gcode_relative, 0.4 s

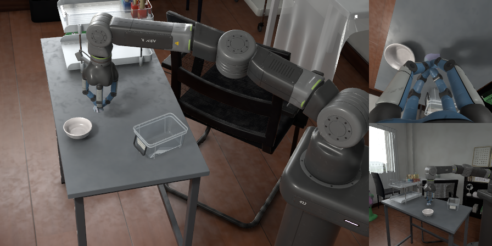R 104 -686 76, 1 -5 -100, -51 86 -5, 0, tips 0 -7 146, 10 -2 145, -2 7 146, -11 2 146. Camera 1128 57 1061, -70 -31 -64, -46 88 7

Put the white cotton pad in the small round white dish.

G91 G1 X61.6 Y-13.1 Z-4.4 A-6.2 B-1.5 C0.1 S0.0
